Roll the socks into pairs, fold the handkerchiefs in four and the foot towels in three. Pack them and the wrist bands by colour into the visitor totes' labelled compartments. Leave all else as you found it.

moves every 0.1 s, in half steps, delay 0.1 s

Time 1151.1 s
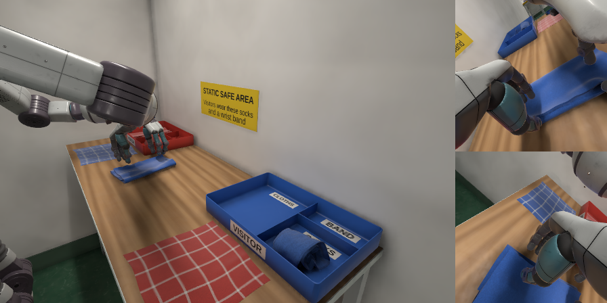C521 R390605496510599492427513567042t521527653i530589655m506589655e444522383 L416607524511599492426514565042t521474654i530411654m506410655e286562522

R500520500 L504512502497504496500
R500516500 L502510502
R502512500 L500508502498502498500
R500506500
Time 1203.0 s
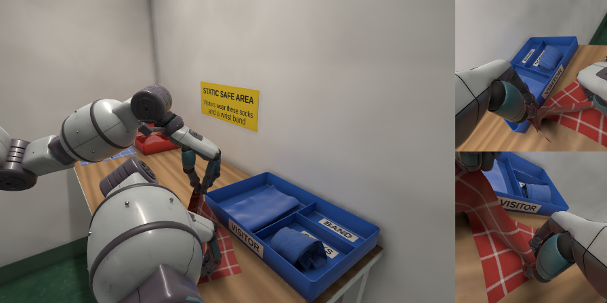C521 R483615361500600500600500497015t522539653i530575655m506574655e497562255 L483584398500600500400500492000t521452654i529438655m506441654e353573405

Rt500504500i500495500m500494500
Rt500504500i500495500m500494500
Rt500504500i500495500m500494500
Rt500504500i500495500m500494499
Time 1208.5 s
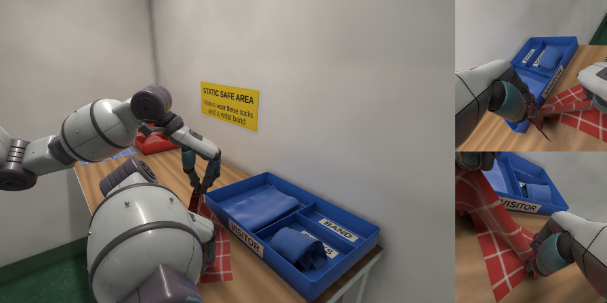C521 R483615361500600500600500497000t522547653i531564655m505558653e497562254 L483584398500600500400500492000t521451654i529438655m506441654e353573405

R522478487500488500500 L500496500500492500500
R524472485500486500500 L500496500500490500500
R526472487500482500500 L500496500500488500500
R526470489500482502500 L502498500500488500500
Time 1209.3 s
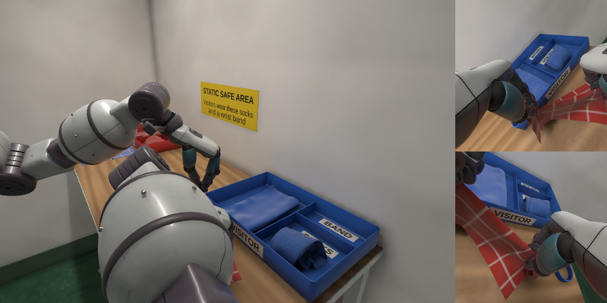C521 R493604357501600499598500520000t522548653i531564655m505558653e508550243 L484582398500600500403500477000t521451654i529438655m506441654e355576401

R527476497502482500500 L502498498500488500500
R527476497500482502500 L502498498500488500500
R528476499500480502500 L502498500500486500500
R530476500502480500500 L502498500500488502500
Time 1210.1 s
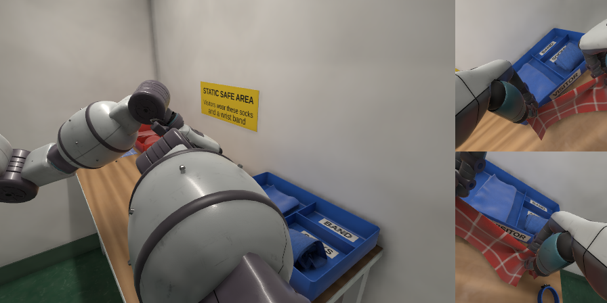C521 R504595357501600499589500546000t522548653i531564655m505558653e516538233 L485581398500600500408500460000t521451654i529438655m506441654e358579397

R529482508502482500500 L504498500500486500500
R527486507502482502500 L502500500502488500500
R526484505502482502500 L502498500502490500500
R524486505500484500500 L502498500500490500500
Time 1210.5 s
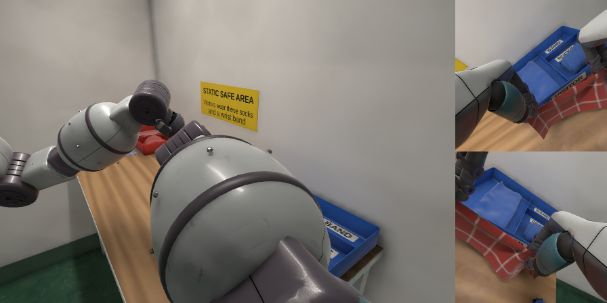C521 R510591359500600500582500558000t522548653i531564655m505558653e518532230 L485581398500600500412500452000t521451654i529438655m506441654e360580394

R518490504500488500500 L500498500500492500500
R514494504500492500500 L500500500500494502500
R508496501
L500500502
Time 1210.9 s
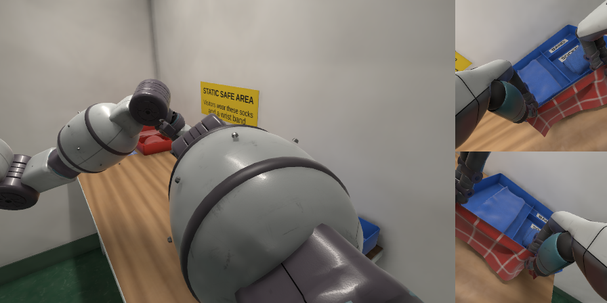C521 R513589360500600500577500564000t522548653i531564655m505558653e519530229 L485581397500600500415500447000t521451654i529438655m506441654e362580393

L498500502502500500500
hold
hold
hold
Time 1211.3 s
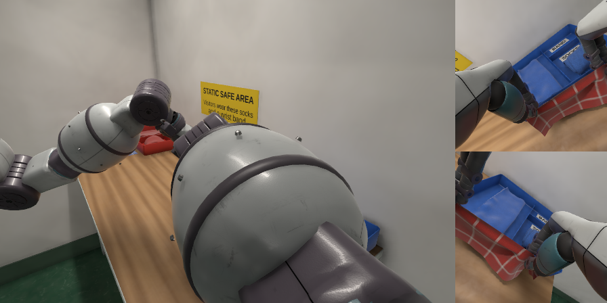C521 R513589360500600500577500564000t522548653i531564655m505558653e519530229 L485581398500600500415500447000t521451654i529438655m506441654e362580393

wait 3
R498508498 L498508500
R496516498502500500500 L497516496500500498500
R493522495502500498500 L491524493502500498500
R489524495502500496500 L487524490502500496500
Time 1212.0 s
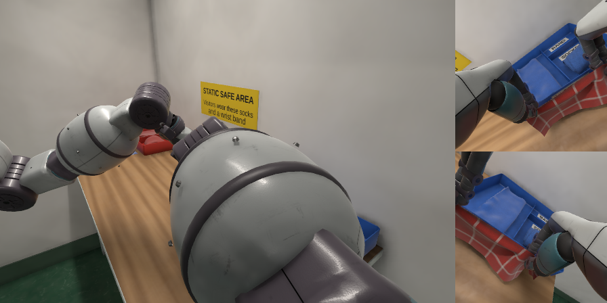C521 R512591359501600500577499564000t522548653i531564655m505558653e518531229 L485584397501600501415501447000t521451654i529438655m506441654e360581392

R485524492504500497500e493510493 L484524486503500494500
R483524490504500497500 L480526483503500494500
R483522488505502495500 L478524483505500495500
R481522488505500495500 L478524483505500495500
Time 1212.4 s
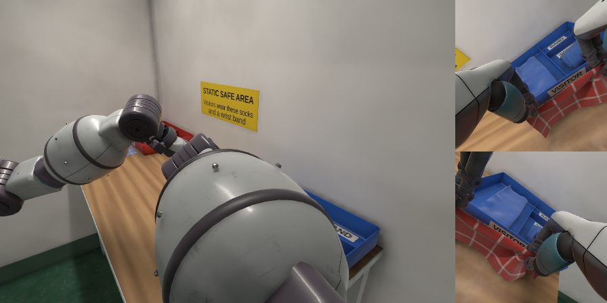C521 R509596358504600503577495564000t522548653i531564655m505558653e517534226 L481588394505600503415506447000t521451654i529438655m506441654e352583389

R480522485505500495500 L476524481503500494500
R480520485505500495500 L474522481503500494500
R478520485505500495500 L474522481505500495500
R480520485505500495500 L474524481505500495500
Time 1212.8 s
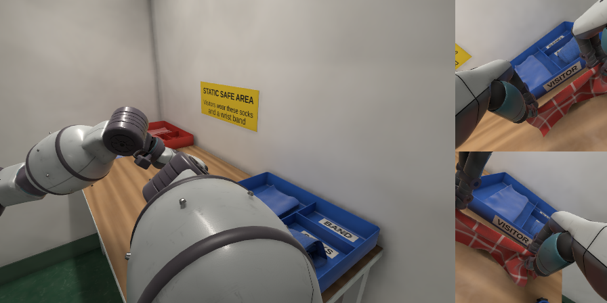C521 R505600355508599507576490564000t522548653i531564655m505558653e514537223 L476593390509599506416510447000t521451654i529438655m506441654e342584385

R480520483505500495500 L474522481503500494500
R478520483504500497500e490508485 L474524483503500494500
R478518483504500497500 L476524483503500494500
R480516483505500495500 L476522483505500495500
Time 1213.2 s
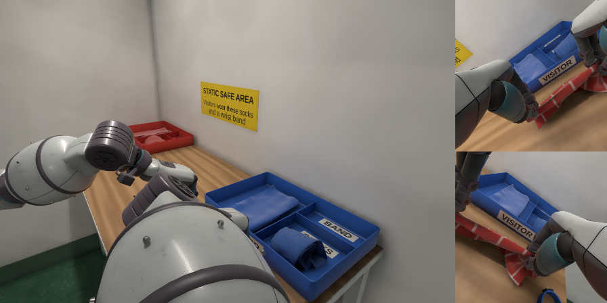C521 R501604352511599510576485563000t522548653i531564655m505558653e511540220 L471598386513599508416515448000t521451654i529438655m506441654e333585381

R478518483503500494500 L474522481505500495500
R478518483503500494500 L474522481505500495500
R476516483505500495500 L474522481503500494500
R478514483505500495500 L474522481503500494500
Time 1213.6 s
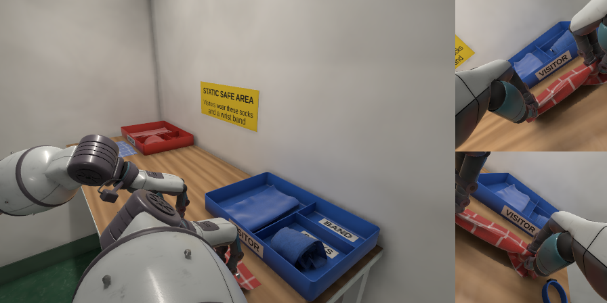C521 R496607349515598512575480563000t522548653i531564655m505558653e508543217 L466602383517598511417520448000t521451654i529438655m506441654e324585377

R476514483505500495500 L474522481505500493500
R476512483507500493500e488510484 L474522481505500493500e452490482
R476512481507500493500 L472522480505500493500
R476510481505500493500 L474522483505500493500
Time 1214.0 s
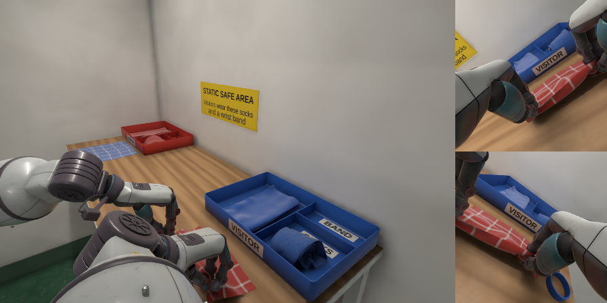C521 R492610345520597517574474562000t522548653i531564655m505558653e505545213 L461607379522597514418526449000t521451654i529438655m506441654e314583372

R474512481505500495500 L474522483505500493500
R476510481505500495500 L474520483505500493500
R480510483505500495500 L474518483505500495500
R482508486505500495500 L478516483503500494500
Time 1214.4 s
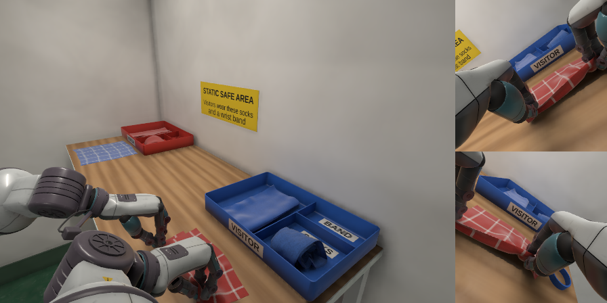C521 R487612342524595520573469561000t522548653i531564655m505558653e501548210 L455611375527595517419532450000t521451654i529438655m506441654e305581367

R485506488505500495500 L483512488502500496500
R489504493e497502496 L489508493502500496500
R495502495 L493506495
hold
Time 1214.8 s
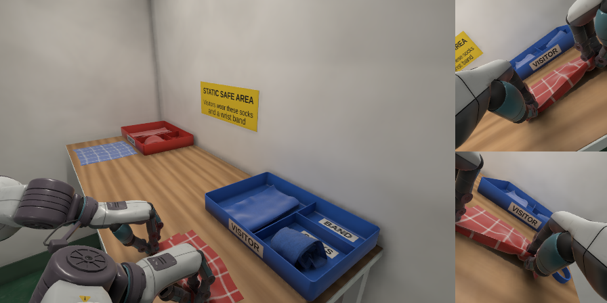C521 R484613340526594522572466560000t522548653i531563655m505558653e500549209 L453613373529594518420534451000t521451654i529438655m506441654e301580363

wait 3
R500500500
R498500500t503528488i498482492m502496497 L498498500t504472488i499517492m501505496
R496498498t501509496i499499498m500509500 L496498500t502491495i500500499m500492500
R495498495t500489499i499516500m500523501 L496498498t500513500i499480502m500480501
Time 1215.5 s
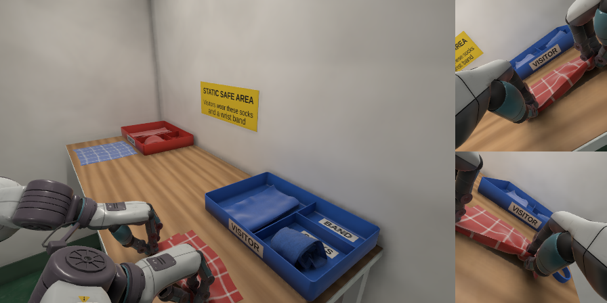C521 R484613340526594522572466560000t522548653i532564655m506560653e500549209 L453613373529594518420534451000t522449653i534441654m506439654e300580363

R495498495t499482500i499520500m500520501 L497498496t500519501i496476501m500476502
R495498495t500479501i498520500m501516501 L497498496t500521502i498482501m500481501
R495498495t500490501i499510500m501508501 L494498497t500511500i499490499m500492500
R495498495i499503500m500505500 L494500497
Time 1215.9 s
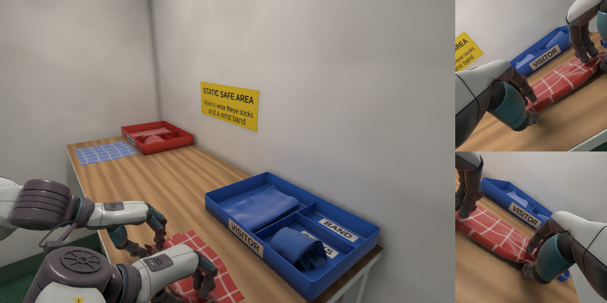C521 R483612339526594522572466560033t522530653i530585655m506583654e500549208 L452612372529594518420534451032t521468654i530417655m506415655e299580363

R495498495t500501500m500502500 L496498498
R495498495 L497498496
R494498497 L497498496
R494498497 L497498496
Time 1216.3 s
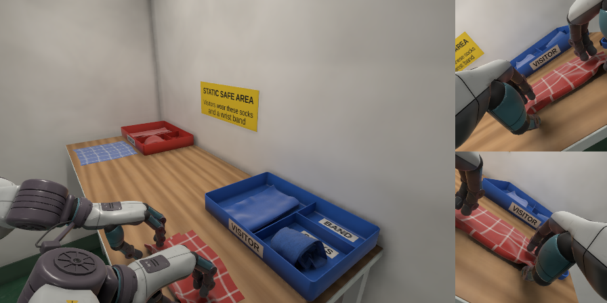C521 R482612338526594522572466560035t522530653i530586655m506586654e499549207 L451612372529594518420534451035t522470653i530414654m506414655e299579362

R494498497 L496498498
R495498495500498500500 L496498498
R497498496 L496498498
R498498498 L496498498
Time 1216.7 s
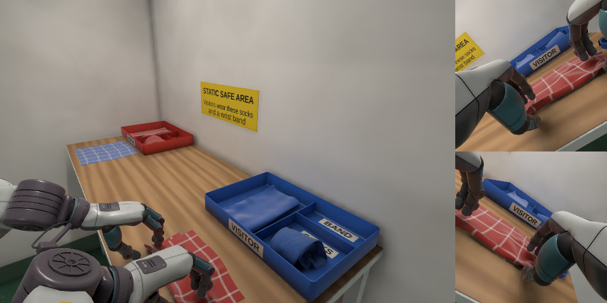C521 R481611337526594522572466561035t522530653i530586655m506586654e499549206 L450612371529594518420534451035t522470653i530414654m506414655e298579362

hold
hold
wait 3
L500498498
L498496498
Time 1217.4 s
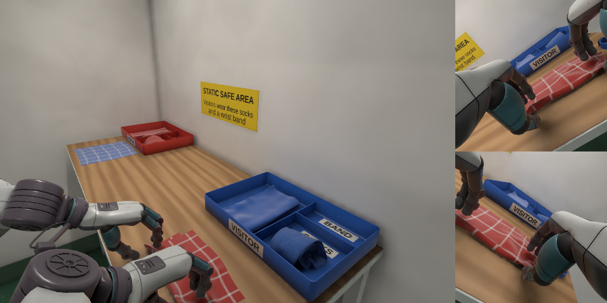C521 R481611337526594522572466561035t522530653i530586655m506586654e499549206 L450611371529594518420534451035t522470653i530414654m506414655e298579362

hold
hold
hold
R500490498498496502500t500497500i500503500m500503500 L500492502498504504500t500503500i500497500m500498500
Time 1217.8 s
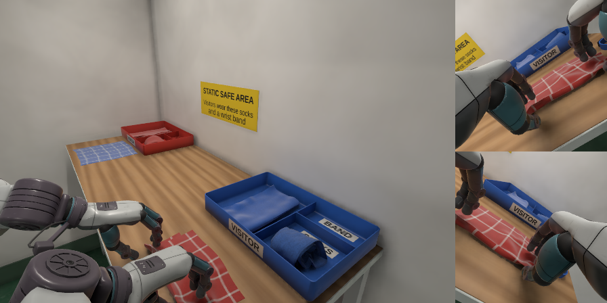C521 R481611337526594522572466561035t522530653i530586655m506586654e499549206 L449611371529594518420534451035t522470653i530414654m506414655e297579361

R498478496495492505500t500494500i500506500m500506500 L500482502495508507500t500506500i500494500m500494500
R498466496491488509500t500493500i500507500m500507500e527462493 L502472504493512511500t500507500i500493500m500493500
R499462494489486511500i500504500e533456494 L500468502492514513500
R500460496489482511500 L502468504492518515500t500502500i500498500
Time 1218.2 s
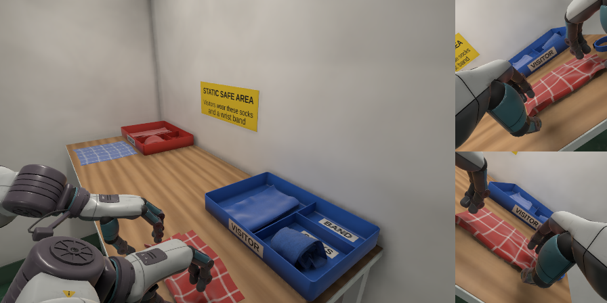C521 R480605336520596519568473568048t521524653i530593655m506593655e503542205 L449606371524596513414527456049t521476653i530407654m506407655e300577372

R503464494489480511500 L501470506492520515500
R508470497491478509500 L505472513495522511500e525470590
R512478497491476507500 L506478517497524510500
R514484498491476505500 L508482519497524510500
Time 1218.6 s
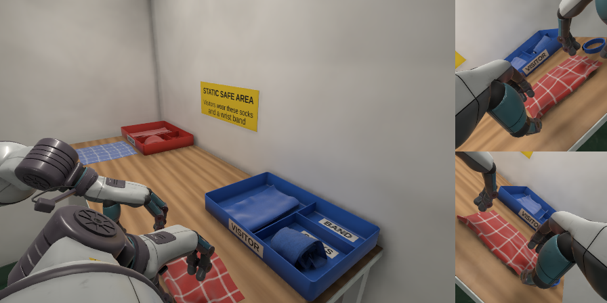C521 R481599335512598514558482579049t521523653i530593655m506593655e509533202 L449601373516598507407518469050t521477653i530407654m506407655e306572389

R514486498491476505500 L508484519497524510500
R514486498493476505500 L508484519497524510500
R515484496493476505500 L508482519497524508500
R515484496493476505500 L508482519497524508500
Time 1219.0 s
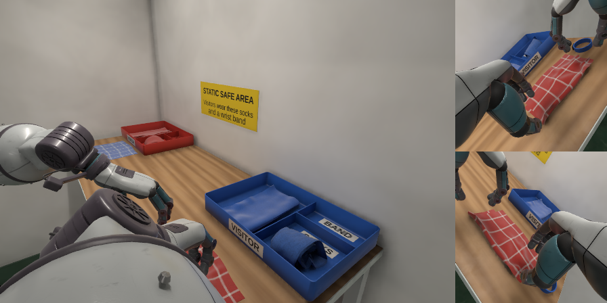C521 R483596334507599509544488589050t521523653i530593655m506593655e512524200 L451597376511599503402511486050t521477653i530407654m506407655e310565404

R514484498491476505500 L508484519497524510500
R514486498491476505500 L510484517497526510500
R514486500491476505500e520454504 L510484517497524508500
R514486498493478505500e518456504 L508484517497522508500
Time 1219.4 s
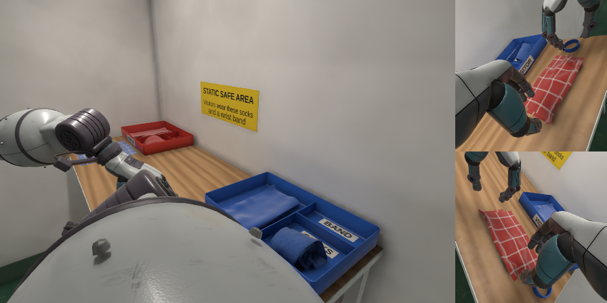C521 R486593333503600504528495596050t521523653i530593655m506593655e516515199 L452594380504600501400504503050t521477653i530407654m506407655e316557415

R512488497494482503500 L508486515497520508500
R508492497496486503500 L505490511499516506500
R506492501496490503500 L505492509500510504500
R504496500498494502500
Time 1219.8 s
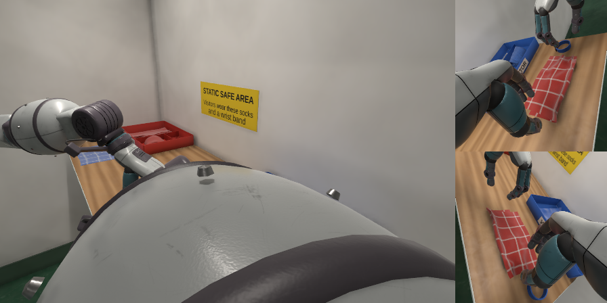C521 R487591333500600501517499599050t521523653i530593655m506593655e518509200 L453592382500600500401500515050t521477653i530407654m506407655e320553421

L502498502498502500500
hold
hold
R504502502500506500500t500503500i500497500m500498500 L504502500500494500500t500498500i500501500m500502500
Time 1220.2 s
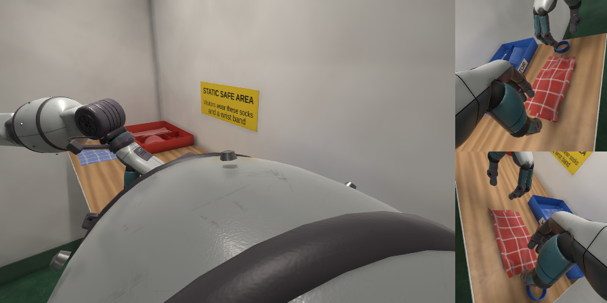C521 R487591333500600501516499599050t521523653i530593655m506593655e519509200 L453591382500600499401500516050t521477653i530407654m506407655e320552422

R505506507500512500500t500506500i500494500m500495500 L510506503500488500500t500495500i500505500m500506500
R509510509500518500500i500494500m500495500 L516510504500484500500t500495500
R511512511500522500500t500504500i500496500m500495500 L519512506502482500500t500496500i500505500m500505500
R513514512500526500500t500503500i500497500m500499500 L521514507502480500500t500501500i499500500m500501500
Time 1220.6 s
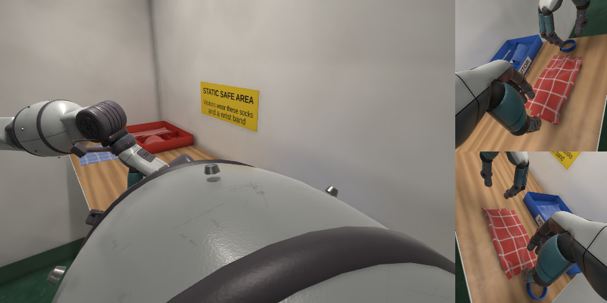C521 R489593335500600500527500596038t522529653i530586655m506588655e518512202 L456593383500600499400500505039t522472653i530412654m506413655e322557418

R510516513500526500500t500509498i500493498m500497499 L521516507502478500500t500494499i500504499m500503499
R510516513498526500500t500501500i500500499m500499500 L521514509502476500500t499500500i500501500m500501500
R512514514498526498500i500502500m500499500e499524524 L521514507500476500500t500499500m500501500
R512514514500528498500e499524524 L521514507500478500500t501493499i500504499m500503499
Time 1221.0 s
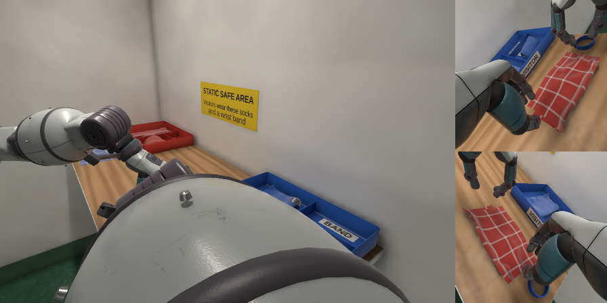C521 R492596337500600500545500589033t522532653i530584654m506586654e518518206 L461596385500600499401500488036t521470653i530414654m506414655e326563413

R512514514500528498500 L521516507502478500500t500500501i500500501m499500500
R510516513500526500500 L519516506502478500500t500498500i500501500m500501500
R512514514500526500500 L521514507502476498500t500503501i500499501m500498501
R512516514498526498500 L521516507502476498500
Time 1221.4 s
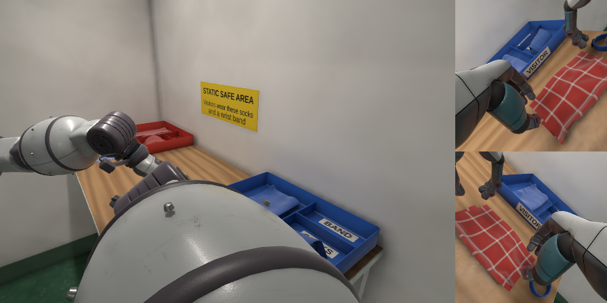C521 R495599340499600500562500578034t522531653i530585654m506586654e517524211 L465599386500600499404500472033t522468653i530415654m506415654e330570407

R512522514498526498500 L522522505502478500500m500499500
R510532513498526500500 L521530507502478500500t500501500
R510538513500526500500 L521538507502478500500
R511542511500524500500e492532529 L518542504500480500500
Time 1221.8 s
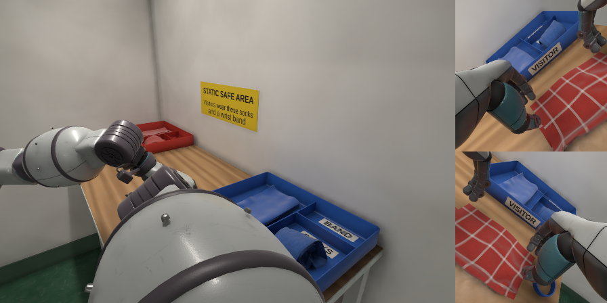C521 R497605343499600500576501565035t522531653i530585654m506586654e515531217 L470605388500600500410500457035t522470653i530415655m506414654e335576399

R509542509498520500500 L516540502500482500500
R507534507498516500500 L512534501502486500500
R505526505500512498500 L510524501502490500500
R502514502500506498500 L504512500
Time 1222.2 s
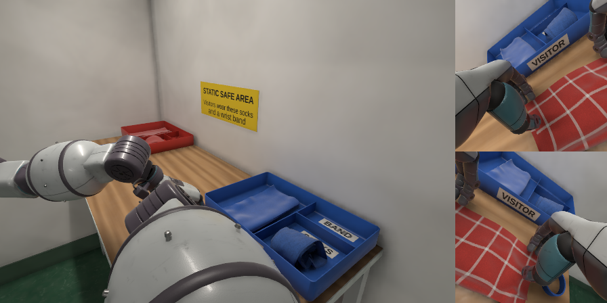C521 R499612344499600499583501555035t522531653i530585654m506586654e514536221 L472612388500600500415500447035t522470653i530415655m506414654e338580393

hold
hold
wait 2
R500500500
L502500500
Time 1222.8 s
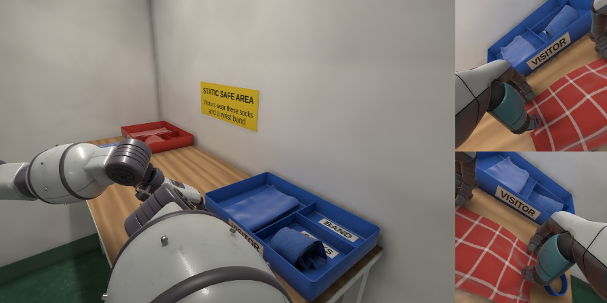C521 R499613344499600499584501555035t522531653i530585654m506586654e514537222 L472613388500600500415500447035t522470653i530415655m506414654e338580393

hold
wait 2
R500504502 L498504500
R502506504 L498508498
R502508504 L498510498
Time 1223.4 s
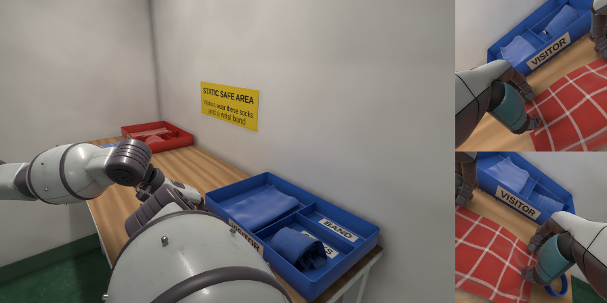C521 R499614345499600499584501555035t522531653i530585654m506586654e513537222 L472614388500600500415500447035t522470653i530415655m506414654e338580393

R502506504 L498506498
L498504498
hold
hold
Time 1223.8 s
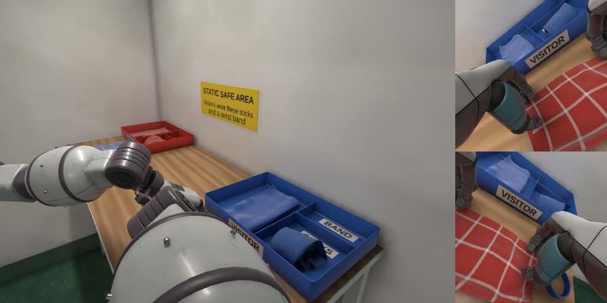C521 R499614345499600499584501555035t522531653i530585654m506586654e513538223 L472615388500600500415500447035t522470653i530415655m506414654e337580392

hold
R500502500
R500504500 L500504500
R500506500 L500506500
R500506500 L500506500
R500506500 L500508500i500499500
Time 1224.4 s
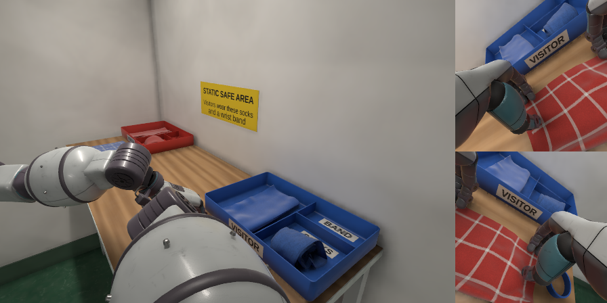C521 R499615345499600499584501555035t521531653i530585654m506586654e513538223 L472615388500600500415500447035t522470653i530415655m506414654e337580392

Rt500499500
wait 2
R500506498t500503500i500498500m500497500 L498506500t500496500i500503500m500503500
R496506498t500504500i500496500m500495500 L496504500t500494500i500505500m500505500
R495504495 L494504497m500505500
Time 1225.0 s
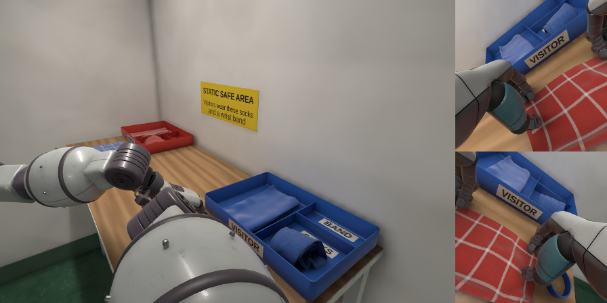C521 R499615345499600499584501555032t521532653i530584654m506584654e513538222 L472615388500600500415500447032t522468653i529416655m506416654e337580392

R497504496t500504500i500496500m500495500 L494504497t500495500i500505500m500505500
R497504496i500496500m500495500 L494504497t500495500i500505500m500505500
R497504496t500502500m500495500 L494504497t500495500i500505500m500505500
R495504495t500503500i500496500m500495500 L494506497t500495500i500505500m500505500
